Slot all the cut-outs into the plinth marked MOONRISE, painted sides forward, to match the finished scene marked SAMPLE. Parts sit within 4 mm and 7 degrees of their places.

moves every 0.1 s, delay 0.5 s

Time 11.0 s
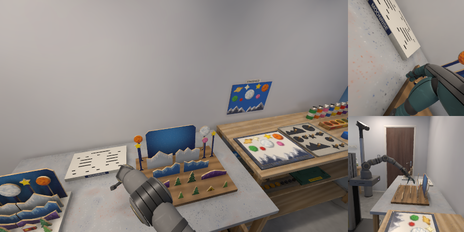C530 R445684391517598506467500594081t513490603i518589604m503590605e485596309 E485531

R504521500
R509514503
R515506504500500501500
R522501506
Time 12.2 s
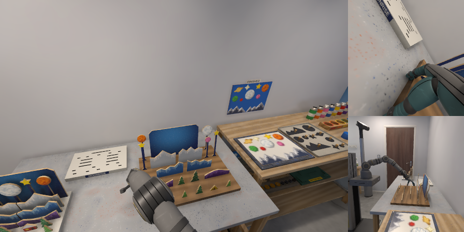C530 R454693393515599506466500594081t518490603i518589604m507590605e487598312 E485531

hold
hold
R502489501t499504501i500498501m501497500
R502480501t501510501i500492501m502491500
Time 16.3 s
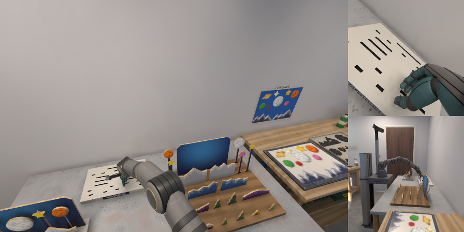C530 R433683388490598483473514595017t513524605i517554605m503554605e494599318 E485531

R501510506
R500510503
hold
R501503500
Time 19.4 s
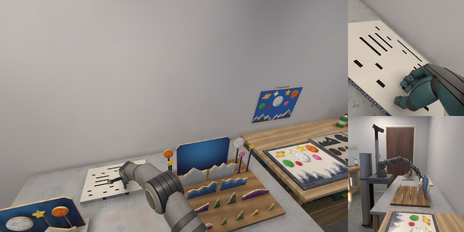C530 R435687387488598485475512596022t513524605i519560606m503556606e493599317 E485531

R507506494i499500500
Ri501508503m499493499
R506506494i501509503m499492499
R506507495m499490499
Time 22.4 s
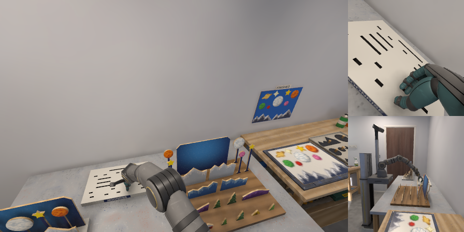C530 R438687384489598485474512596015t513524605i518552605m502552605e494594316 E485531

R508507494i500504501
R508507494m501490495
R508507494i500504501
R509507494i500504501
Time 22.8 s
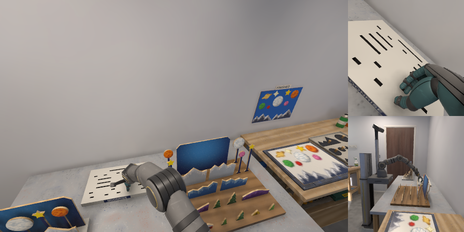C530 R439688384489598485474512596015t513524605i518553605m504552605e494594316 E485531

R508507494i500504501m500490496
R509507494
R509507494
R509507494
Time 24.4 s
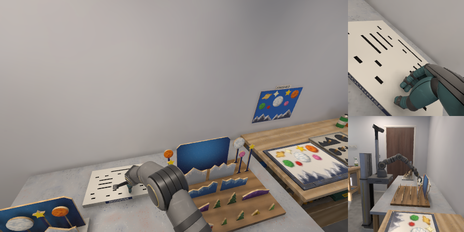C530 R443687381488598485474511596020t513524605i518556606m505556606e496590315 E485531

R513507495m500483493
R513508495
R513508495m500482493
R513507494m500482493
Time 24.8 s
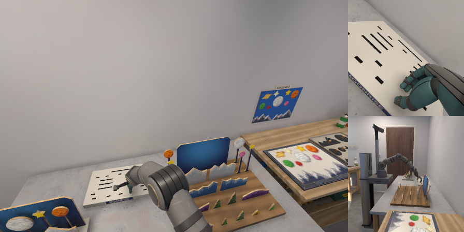C530 R443687380488598485473511596019t513524605i517554605m504556606e496589314 E485531

R514507494
R514507494
R514508494m500481492
R514508494
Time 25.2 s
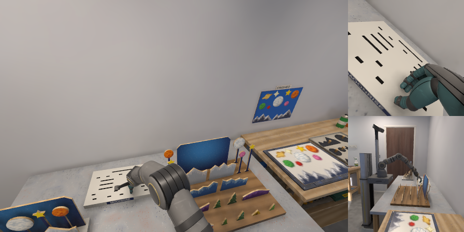C530 R445687380488598485473511596019t513524605i517555605m504556606e497588314 E485531

R514507494m501480492
R515507495
R515507494m501480492
R513508494m500480491
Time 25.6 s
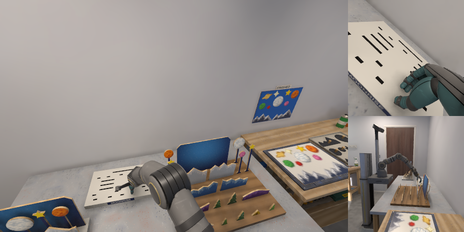C530 R446687379488598485473511596019t513524605i517555605m503556606e497587314 E485531

R514508494m500479491
R514507494
R514507494m501479491
R516508495
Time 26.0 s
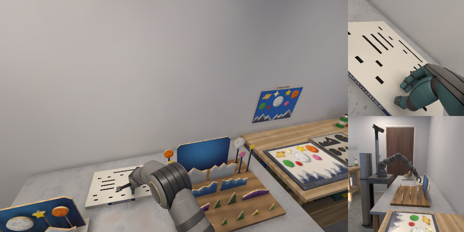C530 R447687379488598485473511596019t513524605i517555605m504556606e498586314 E485531

R514508494
R510507492m495479490
R509507492
R510507493i499501500m494479489
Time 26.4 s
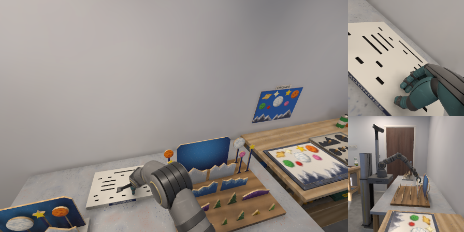C530 R448687378488598486472511596018t513524605i517555605m501556606e498586314 E485531

R511507493m495478489
R512507494
R515508495
Rm503478489
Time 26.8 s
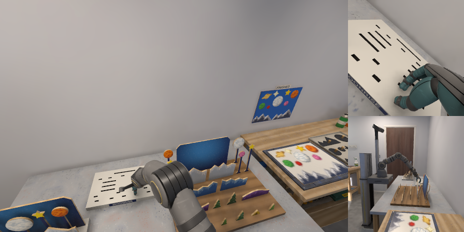C530 R450687378488598486474511596018t513524605i519553605m510555606e498585313 E485531

Rm504479489
hold
hold
Rm502481490
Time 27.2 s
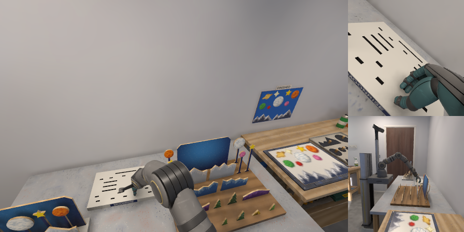C530 R450687377488598486472511596018t513524605i518554605m501555605e500584313 E485531

hold
Ri500502501m502483491
hold
Ri500503501m501484492
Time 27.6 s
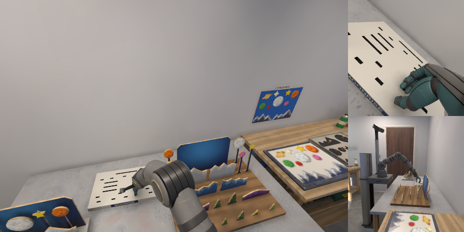C530 R451687377488598485472511595017t513524605i518554605m502553604e500584313 E485531

Rm503485493
Ri501506502m504487493
Ri501507502m504488494
Ri501507502m501489494
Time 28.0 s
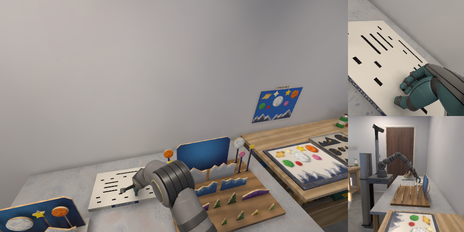C530 R451688377488598485473511596015t513524605i518552605m503551604e499584313 E485531

Ri500508502m500489495
R505505497i500509502m500490495
R507506496m501491496
R508506496i501510503m501492496
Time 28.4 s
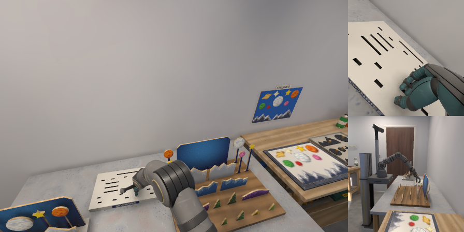C530 R451688377489598485473512596013t513524605i518550604m502549604e499584314 E485531

R508507496i501511503m501493497
R509507496m501493497
R509507496i500511502m500494497
R509507497i500511502
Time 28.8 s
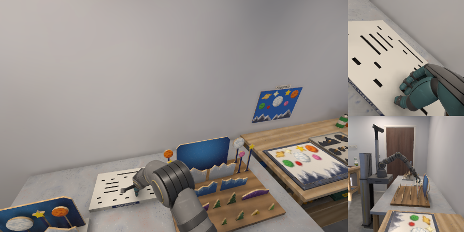C530 R452688377489598485474512596013t513524605i517551604m502549604e499584314 E485531

R509507497m500493496
R510507497i500510501
R511507497m500493497
R511507497
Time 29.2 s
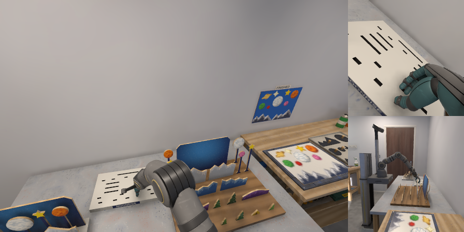C530 R453688376489598485474512596015t513524605i518552605m503551605e499584313 E485531

R511507497m500492497
R511507497
R511507497i499506501
R511507497i499505501
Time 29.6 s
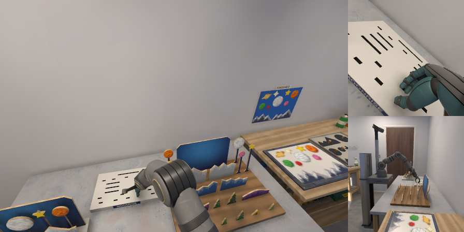C530 R454687376488598485474512596017t513524605i518555606m503554605e500583313 E485531

R511507497i499504501m499490497
Ri499503501m499489497
Ri500502501
Ri500501500m500488496
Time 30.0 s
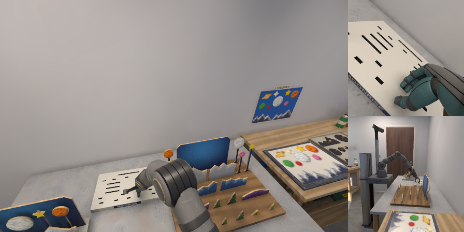C530 R455687375488598485473511596020t513524605i518557606m504555605e500582313 E485531

Ri500501500
Ri500501500
Ri500500501m499489496
Ri499500500m499489496
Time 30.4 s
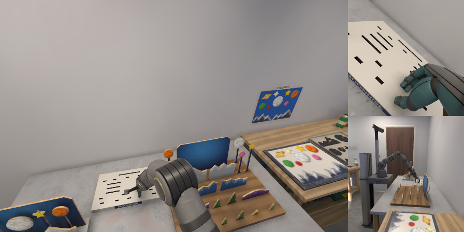C530 R456687375488598485473511596020t513524605i518558606m504556605e501582313 E485531

hold
Ri500499500
hold
hold
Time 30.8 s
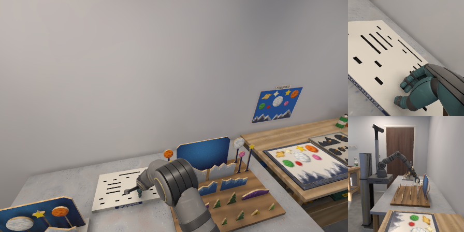C530 R456687375489598485474511596019t513524605i518556606m504555605e501582313 E485531

R504506498499501499500m500491497
R502504499i501501500m500492497
R501503500500500500500
R500501500m500494498
R500498500i501503501m500495498
R500495500m500497498
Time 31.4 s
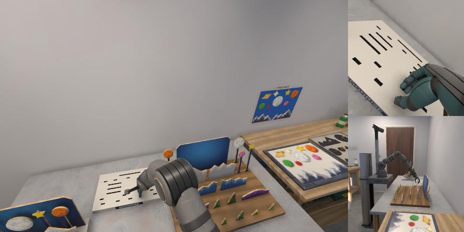C530 R456687375489598485474512596017t513524605i517554605m503552605e501582313 E485531

R500495500m500497498
R501496500m500501500
Ri500499500m500506502
Ri499499500
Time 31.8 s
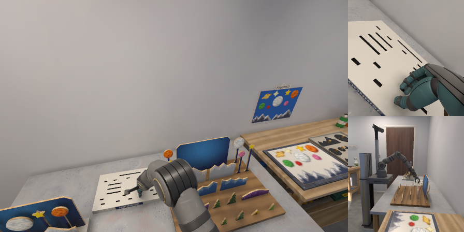C530 R456688375488598486474511596014t513524605i518552605m503550604e500582313 E485531

Rm501504502
hold
hold
R500500500
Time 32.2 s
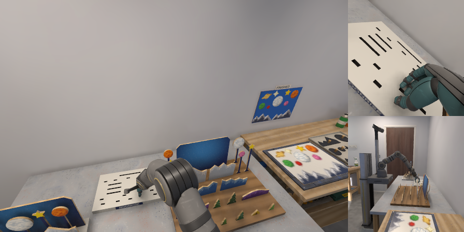C530 R456686375489598485474511596015t513524605i518555606m503548603e501581312 E485531

hold
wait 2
E500502
E497518
E492544
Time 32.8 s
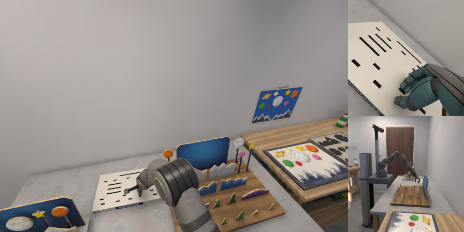C530 R456686375489598485474511596017t513524605i517554606m504554606e501581312 E485531

E488567
E487570
E491551
hold
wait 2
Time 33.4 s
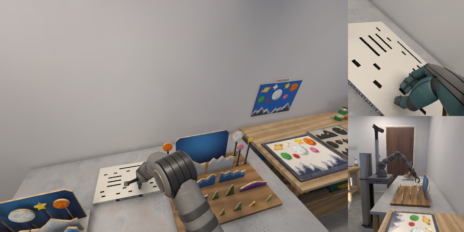C534 R454685375489598485473511596017t513524605i517554606m504554606e500580313 E485534

hold
hold
hold
R501492500
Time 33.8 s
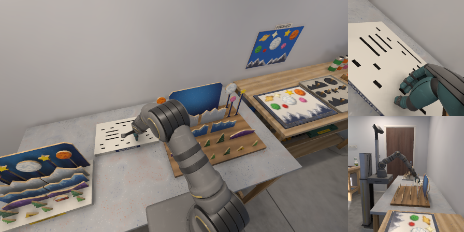C548 R448680376489598485469511594017t513524605i517554606m504554606e496575315 E482548

R504483499
R514473498
R526466497501500499500
R538461497
R545458496502500499500
R552460496502500499500
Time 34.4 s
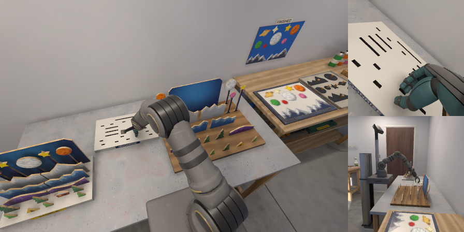C549 R448679376489598485469511594017t513524605i517554606m504554606e496574315 E482549

R555464497502500498500
R559471500502500498500
R562479503502500498500
R564489505502500498500
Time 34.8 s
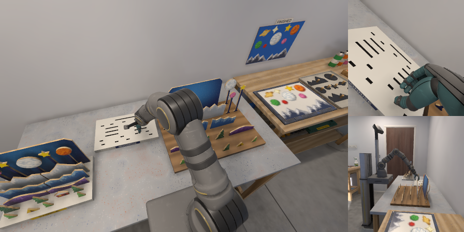C549 R456667375490598486469510594017t513524605i517554606m504554606e504565311 E482549

R565497507502500498500
R565504509502500498500
R566508511502500498500
R566509513503500498500
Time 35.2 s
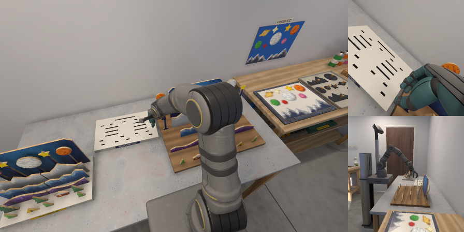C549 R475654374492599489469508595017t513524605i517554606m504554606e520555303 E482549

R566509514503501498500
R565507514
R565506514502501498500
R565504514
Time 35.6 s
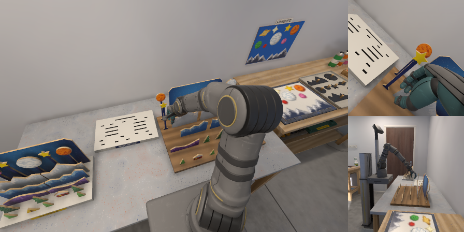C549 R499652376494600492469506595017t513524605i517554606m504554606e534553300 E482549

R565503514502500498500
R565501514502500499500
R565501513502500499500
R564501513
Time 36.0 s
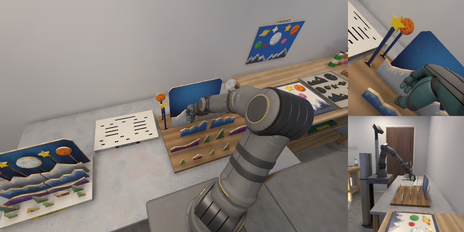C549 R523655380496600495469503595017t513524605i517554606m504554606e550557300 E482549

R564502513501500499500e530529496
R564503513501500499500e527531498
R565505511e524533500
R564508509501501499500e520535503
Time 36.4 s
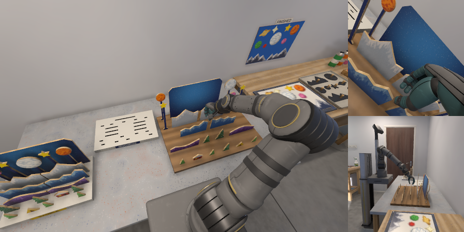C549 R548656385498600498469501595017t513524605i517554606m504554606e564564298 E482549

R563512508
R562517506
R559520503500500499500
R549520500
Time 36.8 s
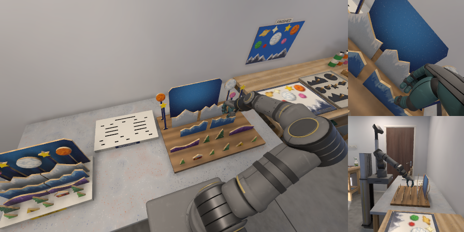C549 R572657390499600499469500595017t513524605i517554606m504554606e576575297 E482549

R536516499
R519510500
R508504500
hold
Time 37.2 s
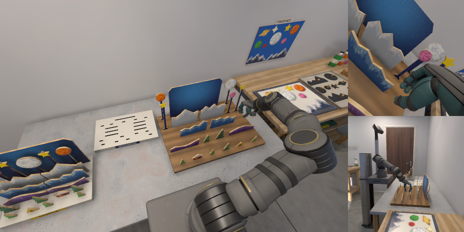C549 R596661393499600500470500595017t513524605i517554606m504554606e583589299 E482549

hold
hold
hold
hold
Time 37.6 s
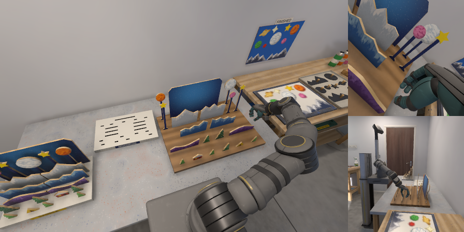C549 R610667393499600500469500595017t513524605i517554606m504554606e584601303 E482549

R498499501
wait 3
B499500500
B492504500
B478511500
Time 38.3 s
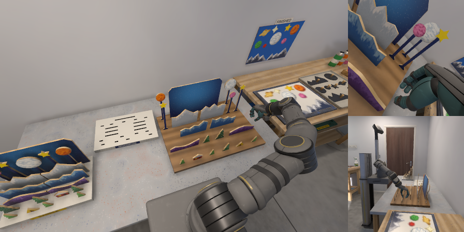C549 R611667393500600500470500595017t513524605i517554606m504554606e584601303 E482549

B465519499
B457523499
R499498498 B457523499
B463519499
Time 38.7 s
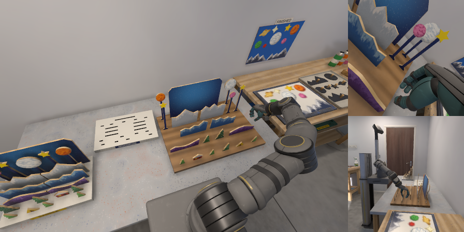C549 R611667393500600500470500595017t513524605i517554606m504554606e584601303 E482549

B476513499
B490505500
hold
hold
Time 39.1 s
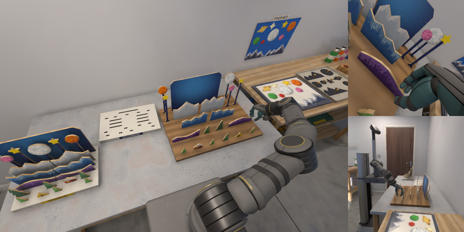C549 R611667393500600500470500595017t513524605i517554606m504554606e584601306 E482549

hold
hold
hold
hold
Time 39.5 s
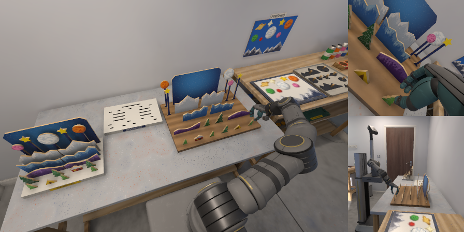C549 R611667393500600500470500595017t513524605i517554606m504554606e584601304 E482549

R501507500
R502516500
R501525500
R500528500
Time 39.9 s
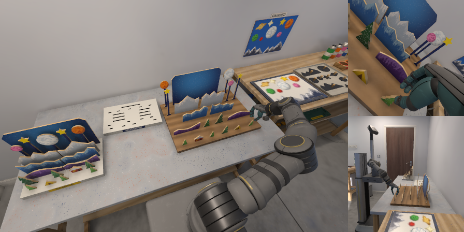C549 R611667393500600500470500595017t513524605i517554606m504554606e584601303 E482549

R500527500
R500522500
R500513500
hold
hold
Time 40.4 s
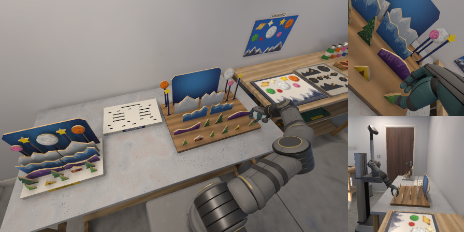C549 R611672393500600500470500595017t513524605i517554606m504554606e584604304 E482549

Rt500504500i500496500m500497500
Rt500506500i500494500m500494500
Rt500506500i500493500
Rt500506500i500493500m500494500
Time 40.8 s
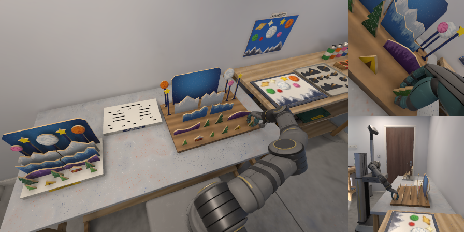C549 R611681392500600500470500595017t513524605i517554606m504554606e583609305 E482549

Rt500506500i500493500m500494500
Rt500503499m500494499
Rt500505498i500496498m500499498
Rt501509496i500494497m500498498
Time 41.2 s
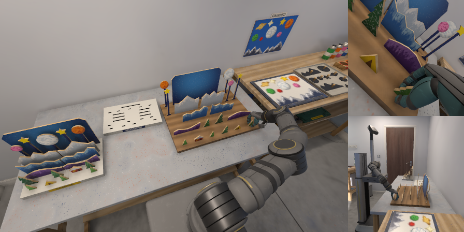C549 R611681392500600500470500595012t513527605i517551606m504551606e583609305 E482549

hold
hold
Rt500508498
hold
